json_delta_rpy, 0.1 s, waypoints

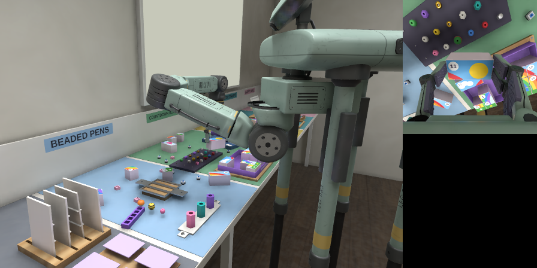R 310 -429 120, 1 0 -100, -90 -44 -1, 78. Base. Camera 505 747 460, -11 -96 -26, -99 11 1

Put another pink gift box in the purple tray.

{"arm": {"position": {"x": -63.6, "y": -23.6, "z": -0.5}, "rotation": {"roll": -0.4, "pitch": 0.6, "yaw": 13.0}, "grip": 0.63}, "base": {"forward": -0.1, "left": -0.1, "turn_left": 0.0}}
